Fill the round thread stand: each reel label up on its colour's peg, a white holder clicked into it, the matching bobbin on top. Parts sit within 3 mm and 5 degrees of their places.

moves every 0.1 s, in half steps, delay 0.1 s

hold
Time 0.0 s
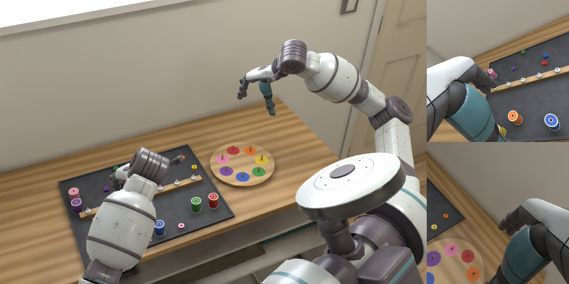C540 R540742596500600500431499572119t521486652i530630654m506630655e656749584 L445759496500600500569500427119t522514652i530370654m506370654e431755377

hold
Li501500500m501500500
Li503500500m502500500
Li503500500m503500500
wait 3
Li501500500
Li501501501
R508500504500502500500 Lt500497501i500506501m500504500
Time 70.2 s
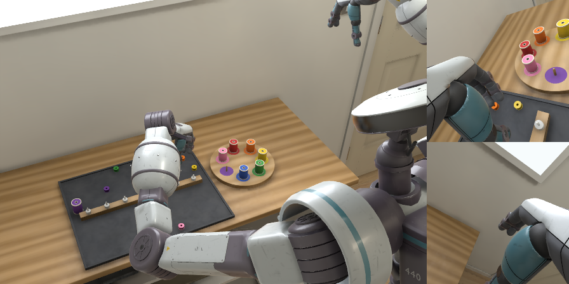C540 R610682612500600501465499593119t521486652i530630654m506630655e708693552 L469787575500600501466501406046t522475653i534409655m509409654e462756440

L394500448
L396502446498496500500
L396502446500496502500
L396502446500496502500
L394502446
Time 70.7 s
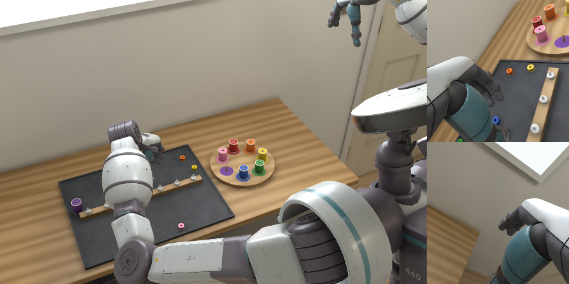C540 R610682612500600501465499593119t521486652i530630654m506630655e708693552 L445788563500600500468500405046t522475653i534409655m509409654e456753431

L394504446500496500500
L394502448
L396502448498496500500e478474478
L396500446e480472482
L396502446500496502500e484474488
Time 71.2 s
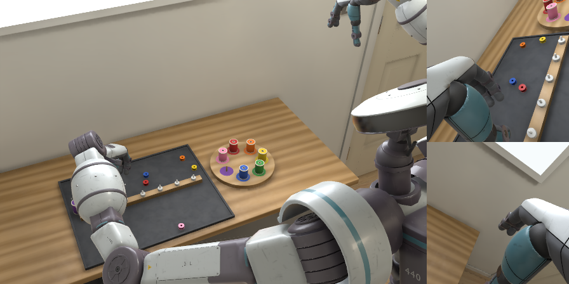C540 R610682612500600501465499594119t521486652i530630654m506630655e707693552 L415788548501600500471500404046t522475653i534409655m509409654e450746423

L394500448500496502500e486474494
L398506448500496502500e486474502
L406512450498496500500
L424516462500496502500
L452528476
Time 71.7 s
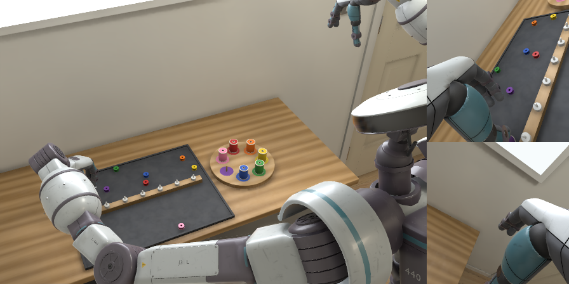C540 R610682612500600501465499593119t521486652i530630654m506630655e708692552 L389789535501600500474501403046t522475653i534409655m509409654e447740424

L478528488498498502500
L492512498
hold
hold
hold
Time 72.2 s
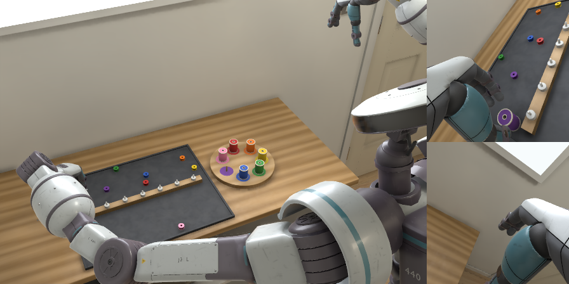C540 R610682612500600501465499594119t521486652i530630654m506630655e708693552 L385794533500600500475500403046t522475653i534409655m509409654e448740425

L500514498
L500528498
L502536498
L502532502t500498500i500502500m500502500
L500526502t500495500i500506500m500505500
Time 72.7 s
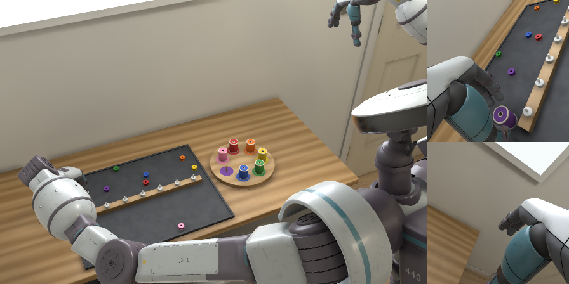C540 R610682612500600501465499593119t521486652i530630654m506630655e708693552 L385799533500600500475500403046t522475653i534409655m509409654e449742425

L500518500t500491500i500509500m500508500
L500508498t500490500i500506500
Lt500497501i500506500m500505500
Lt500498500i500504500m500505500
Lt501488497i499508498m499507498
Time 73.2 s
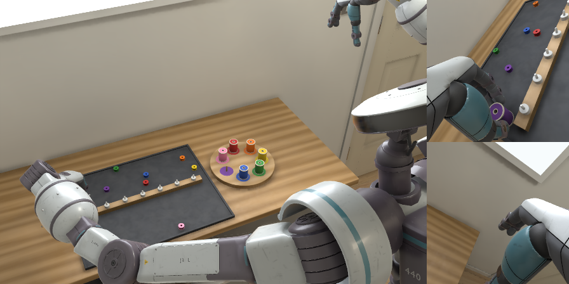C540 R610682612500600501465499593119t521486652i530630654m506630655e708693552 L385802533500600500475500403029t522467653i534418655m509417655e449743426

Lt503470489i498514495m499513494
Lt504463485i498517494m499516492
L498496500t503470489i498514495m499514494
L500478500t502476492i498514496m499513495
L502452502502502500500t502480494i498512497m500512496
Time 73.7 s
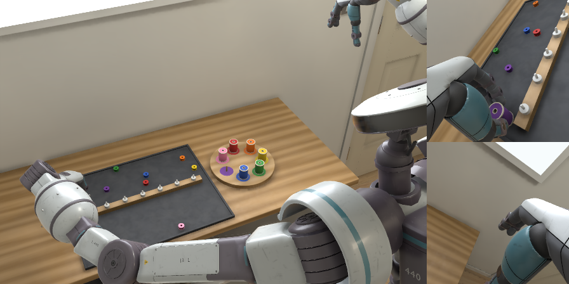C540 R610682612500600501465499593119t521486652i530630654m506630655e708693552 L385802533500600500475500403023t522463652i534420654m509418654e449743426

L516426506502504500500t502481494i498511497m500511496
L536416512500504500500t502483495i498510497m500510497
L568432526t501485496i498509498m500509497e492496474
L594460534500502500500t502483495i498510497m500510496e496510476
L610484540500504498500t502480494i498511497m500511496
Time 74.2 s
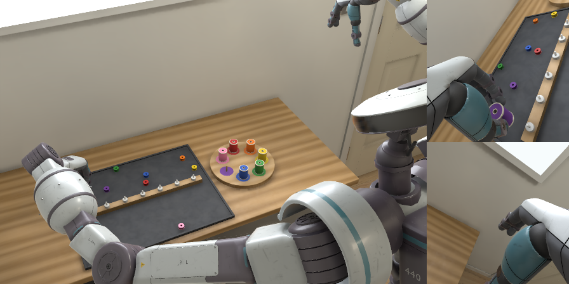C540 R610682612500600501465499593119t521486652i530630654m506630655e708693552 L395785537499600500473500404025t521464652i534420655m509418654e447741420

L612496542500504498500t502478493i498512496m500512495
L612498544500504498500t502477493
L612500542500504498500m499512496
L614500542500504498500t503476493
L612500542
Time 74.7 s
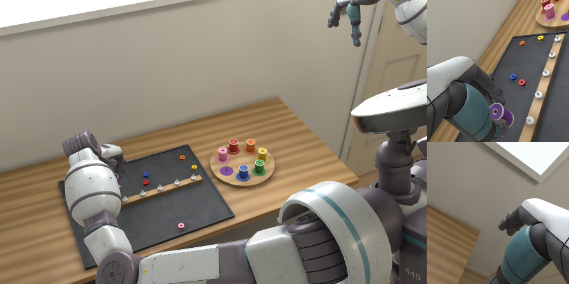C540 R610682612500600501465499593119t521486652i530630654m506630655e707693552 L423783547499600500470500405024t521464652i534421654m509419654e450748419

L612498542502504498500e514518518
L612498542t503477493
L612502542500504500500t503478494
L612500542500504500500
L614500542500504498500
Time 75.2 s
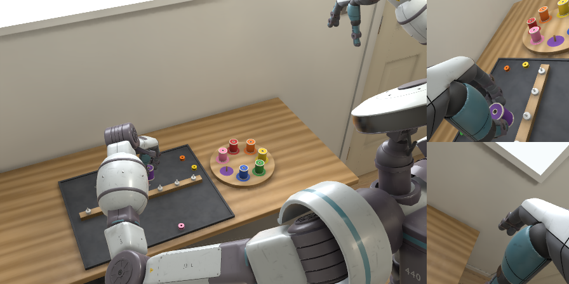C540 R610682612500600501465499593119t521486652i530630654m506630655e707693552 L452783557499600500467500405024t521464653i534421654m508419654e455753426

L612498542500504498500t502480494i498510497m500510496
L612500542t502481494
L612498542500504500500t502482495m500509497
L612500542502504500500i499509498
L612498542502504500500
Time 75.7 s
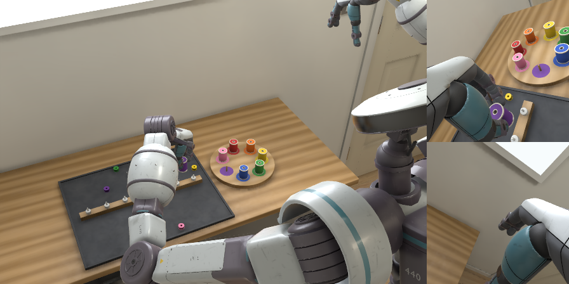C540 R610682612500600501465499594119t521486652i530630654m506630655e707693552 L481783568499600500464500407024t521464653i534420654m508419654e463758437

L612498540
L612500540500504500500
L604510538t502484496m500508497e538510552
L592522534500504500500i498508498
L560534522t501485496
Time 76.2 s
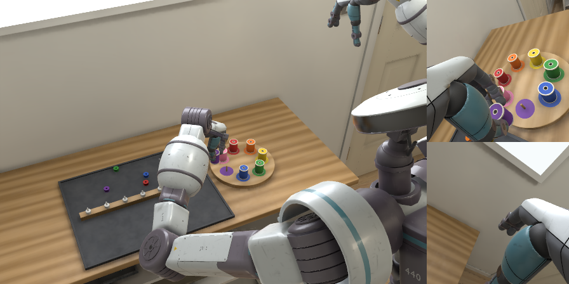C540 R610682612500600501465499594119t521486652i530630654m506630655e708693552 L509784578499600500462500408024t521464653i534420655m508419654e473762450

L530538512502504498500t501486496m500507497
L506526502
L500510500
L500500500500500500500t502484495m500508497
Lt502482495i499509497
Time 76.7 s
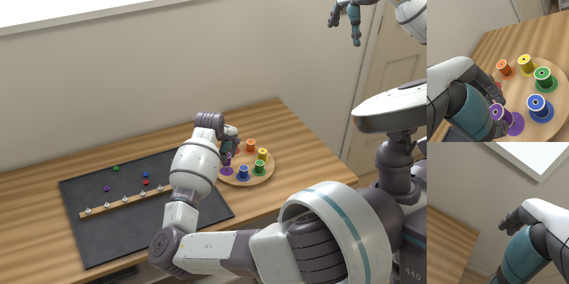C540 R610682612500600501465499593119t521486652i530630654m506630655e708693552 L515790580500600501460501408025t521465653i534420655m509419654e475764451

Lt502481495m500509497
Lt502478493i498511496m500510496
L500502500m500511496
L502504500t502477493
L504510500t503476493i498512497m500512496
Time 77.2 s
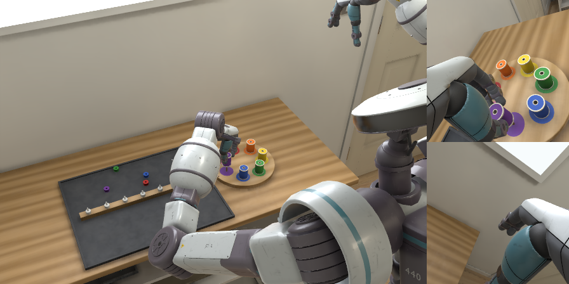C540 R610682612500600501465499593119t521486652i530630654m506630655e708693552 L515790580500600500460500408024t521464652i534421654m509419654e476764451

L502514500t503475492i498513496
L500520500
L500522500t503477493i498512496
L500526500t503478493
L500526500t503478494i498511497m499511496
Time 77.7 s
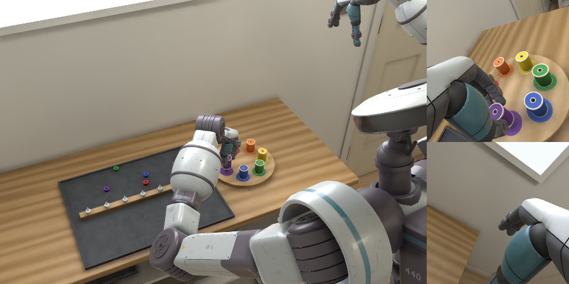C540 R610682612500600501465499593119t521486652i530630654m506630655e708693552 L516795580500600500460500408024t521464653i534421654m509419654e477766450

L500522500t503479494
L500514500
L500506500t502480494i498510497m500510496
Lt502481494
hold
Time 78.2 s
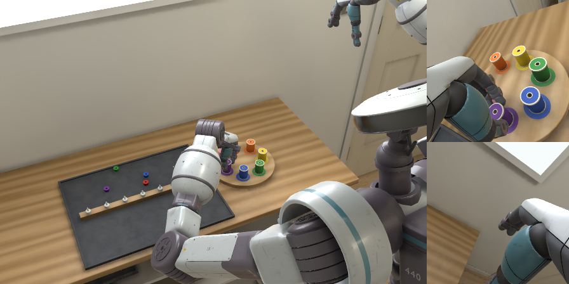C540 R610682612500600501465499593119t521486652i530630654m506630655e708693552 L516799580500600500460500408024t521464653i533420655m509419654e477767449

hold
Lt501490498i499505499m500505499
Lt500499500i501500500m500500501
Lt500501500i500499500m500499500
hold
Lt500500499i499499500m500499499
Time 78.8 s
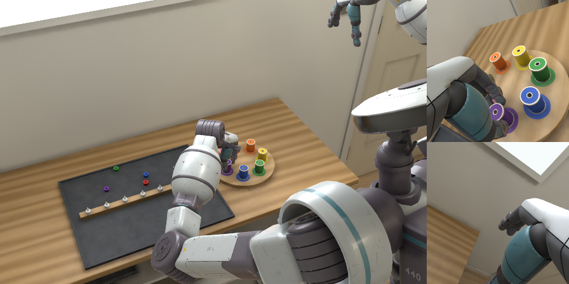C540 R610682612500600501465499593119t521486652i530630654m506630655e708693552 L516799580500600500460500408027t521466653i534419655m509418655e477767449

Lt500501500i500499500
Lt500504500i500496500m500496500
Li500496500m500496500
Li500496500m500497500
hold
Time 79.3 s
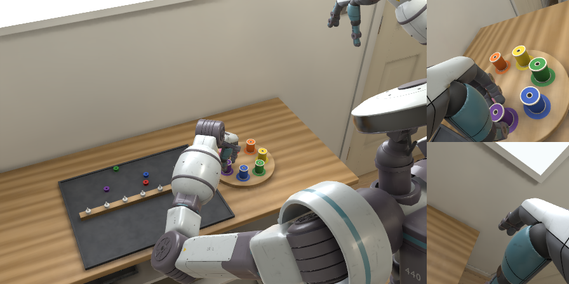C540 R610682612500600501465499593119t521486652i530630654m506630655e708693552 L516799580500600500460500408036t521470653i533414655m509413655e477767449

L500488500
L500468500
L500452500
L500450500
L500464500
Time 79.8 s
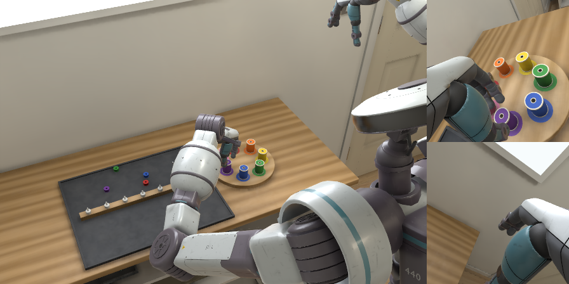C540 R610682612500600501465499593119t521486652i530630654m506630655e708693552 L516791580500600500460500408037t521471653i534413655m509413655e476765451

L500480500
hold
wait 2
Lt500502501i500498501m500501500
Lt500510502i498487502m499510495
Lt500525503i495472502m498524474
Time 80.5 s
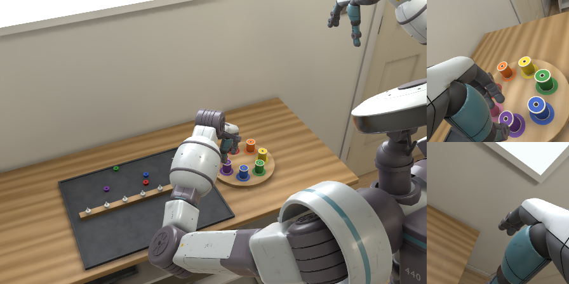C540 R610682612500600501465499593119t521486652i530630654m506630655e708693552 L516788580500600500460500408039t521472653i533411656m509414654e475764452

Lt501535500i492468499m499530452
Lt501532497i493472496m501519450
Li493485496m501507472
Lm501502490
Lm500500494
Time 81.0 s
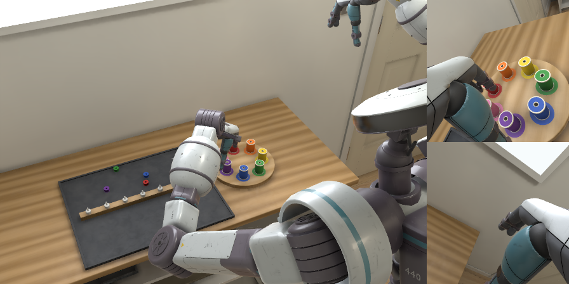C540 R610682612500600501465499593119t521486652i530630654m506630655e708693552 L516788580500600500460500408083t522512653i524372654m508445599e475764452

Lm500500495
L498498500t499494501i499503501
L492490496500498498500t500490501i500506501
L478486492t500488501i500509501
L462490484500498500500t500489500i500509500
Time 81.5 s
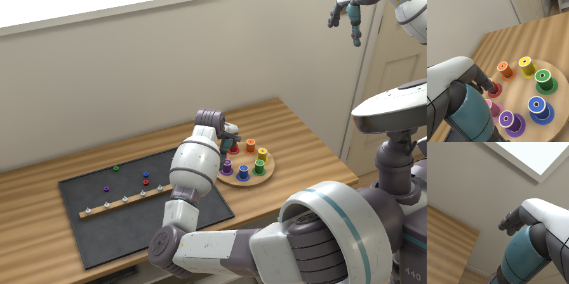C540 R610682613500600501465499593119t521486652i530630654m506630655e708693552 L515787580501600500461501408073t522506653i522379655m508446593e474763451

L446498476t500489500i500506498
L434504470500498500500t500489500i500504498
L426504468500496500500t500490499i500504499
L422506466t500490492i499507500
L424506466498498500500t502489485i500510496
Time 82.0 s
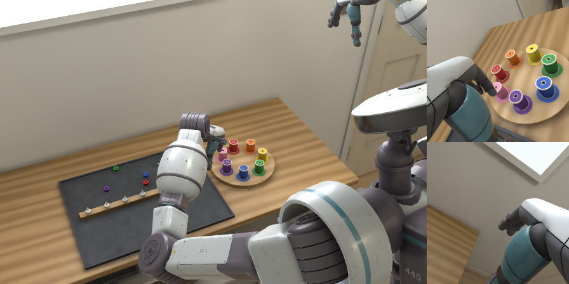C540 R610682612500600501465499593119t521486652i530630654m506630655e708693552 L499787573500600501463501407050t522488652i522390655m508446593e468762441

L424506468498498500500t502490483i501510490
L424506468500498500500i502510485
L422506466500496500500t501494494i503509485
L424506466t500493498i502509491
L424506468t500490499i502509496
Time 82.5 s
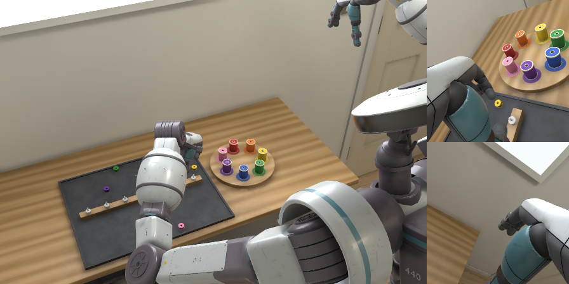C540 R610682612500600501465499593119t521486652i530630654m506630655e708693552 L480789565500600500465500406027t524474634i524408637m508446593e461760431

L424508468500498500500i501509499
L426508466500496500500t500496500i501510500e476484462
L424506466t500497500i501511500
L424504468t500495500i500505500
L424506468500498500500t500493500i501505500
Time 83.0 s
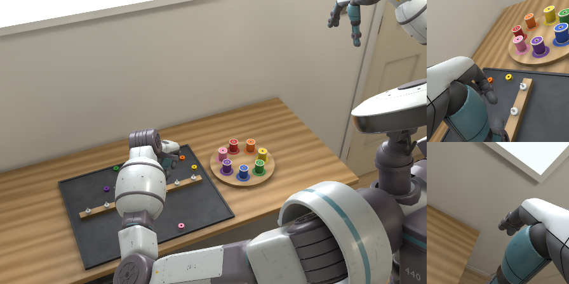C540 R610682612500600501465499593119t521486652i530630654m506630655e708693552 L460790556500600500466500406010t524465634i526423635m508446593e456756422

L424508466t500497500i500501500
L424508466500496502500t501497497i502509496m500500498
L424506466t500503500i500502500m501500500
L424506466498498500500t500499500
L424506468498498500500i500498502m500500501
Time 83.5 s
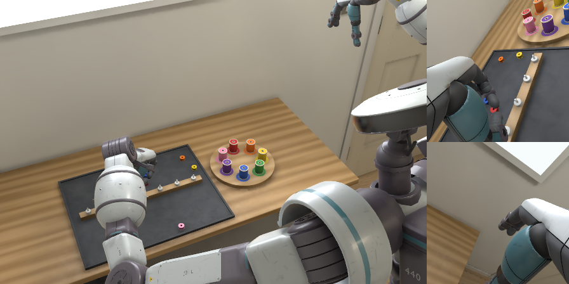C540 R610682612500600501465499593119t521486652i530630654m506630655e708693552 L441792548500600501468500405003t524461633i527429634m509446592e453753415

L426508468500496500500t501490496i502508496m500500498
L426508468t500499500i500499500m499500500
L424506466t500499501
L424504466500498502500m500500501
L424506466
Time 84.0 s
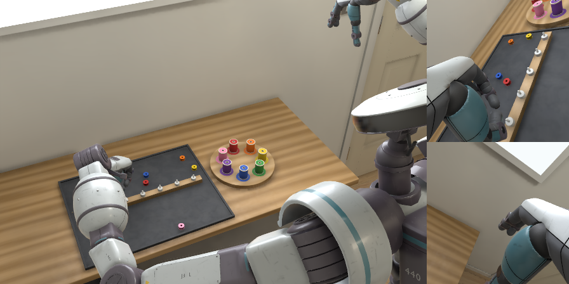C540 R610682612500600501465499593119t521486652i530630654m506630655e708693552 L421793540500600501470501405000t525457633i527428635m508446593e450750412

L424506468500496500500
L426506468
L428510468
L432512470498498502500
L440516476498496502500
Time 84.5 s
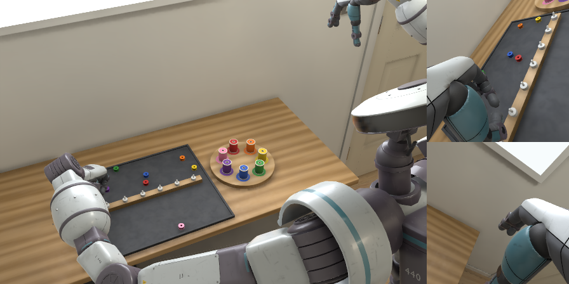C540 R610682612500600501465499593119t521486652i530630654m506630655e708693552 L402796531501600501472501404000t524457633i527427635m509446593e449747412

L456520482e496490504
L476524490500498502500
L488518496500498502500
L498512498
hold
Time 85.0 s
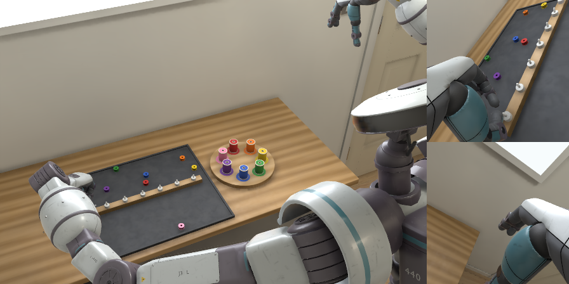C540 R610682612500600501465499594119t521486652i530630654m506630655e708693552 L394801528500600500475500403000t524457633i527427635m509446593e448746413

hold
hold
L502508500
L506516502
L506522502
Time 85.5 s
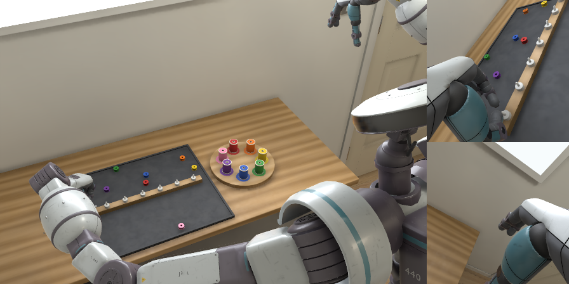C540 R610682612500600501465499593119t521486652i530630654m506630655e707693552 L394802528499600500475500403000t524457633i527427635m509446593e449747413

L502522500
L500522500
L500518500
L500514500
L498510498
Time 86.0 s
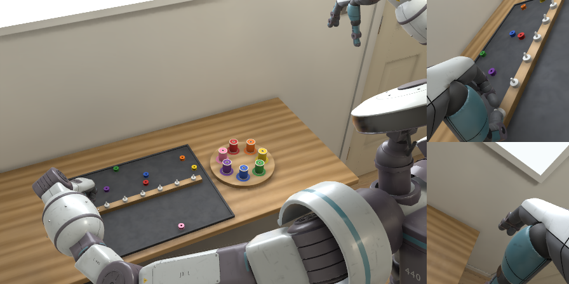C540 R610682612500600501465499593119t521486652i530630654m506630655e707693552 L395807528500600500475500403000t524457633i527427635m509446593e450749413

hold
Li500501500
hold
hold
L500500500
L500498500t500500501
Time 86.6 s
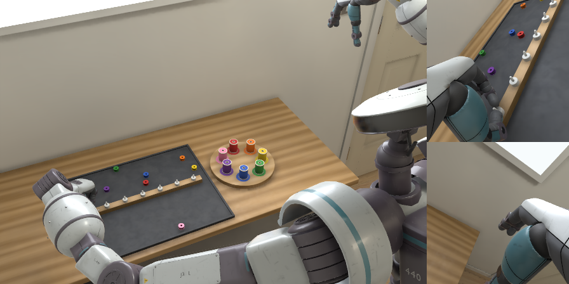C540 R610682612500600501465499593119t521486652i530630654m506630655e708693552 L395807528499600500475500403000t524456632i527427636m509446593e450749413

Lt500496501
hold
Lt500501500
Lt500500499i500504498m500500499
L500500500t501497498i501506497m500500496
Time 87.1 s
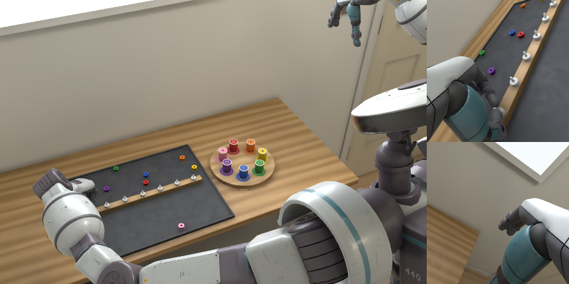C540 R610682612500600501465499593119t521486652i530630654m506630655e708693552 L395807528499600500475500403000t524455633i527427636m509446593e450749413

Lt501494497i501507497
Lm500500496
Lt500495498m500500496
Li501504498m500500496
Lm500500496
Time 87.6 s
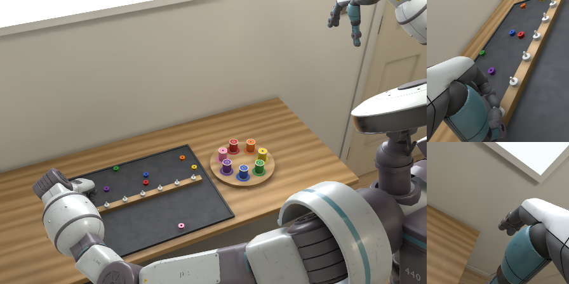C540 R610682612500600501465499593119t521486652i530630654m506630655e707693552 L395807528499600500475500403000t524452632i528431634m509446586e450749413

L500496500t501495498m500500496
L500478500500502500500m500500496
L502454500502504500500m500500496
L514428506502506498500
L532418514502506498500i501505498m500499498
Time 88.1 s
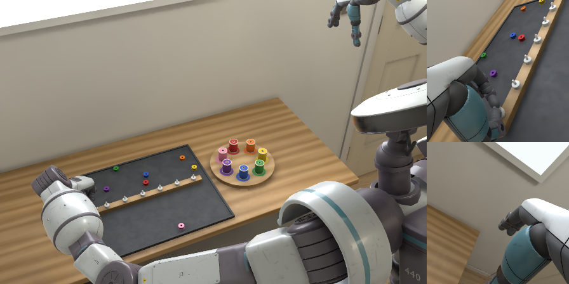C540 R610682613500600501465499593119t521486652i530630654m506630655e707693552 L395801528499600501473501404000t524452632i528431634m509446580e448747412

L562428530500506498500
L586452540500506500500e498498494
L602476546500506500500
L604488546502506498500
L608494548502506498500
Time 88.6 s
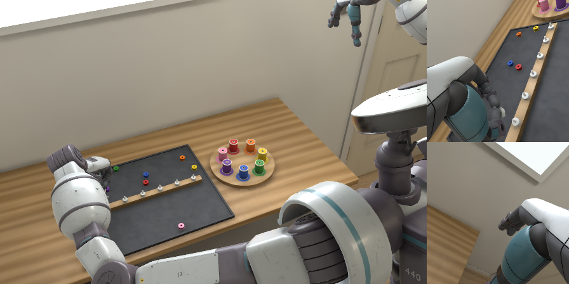C540 R610682612500600501465499593119t521486652i530630654m506630655e707693552 L414787537499600501468501405000t524452632i528431634m509445579e448747412

L608494548502506498500
L608494548502506498500
L608496548502506498500
L606494548502506498500
L606494550502506498500
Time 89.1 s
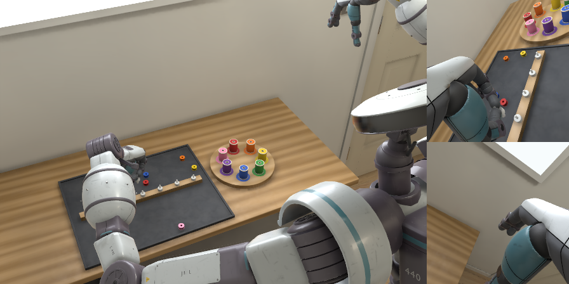C540 R610682612500600501465499594119t521486652i530630654m506630655e707693552 L442786549500600503463503407000t524452632i528431634m509445579e453753417

L606492548502506498500e516512538
L608494548500506498500
L606492548502506498500
L606496548502506498500
L606494548502506500500
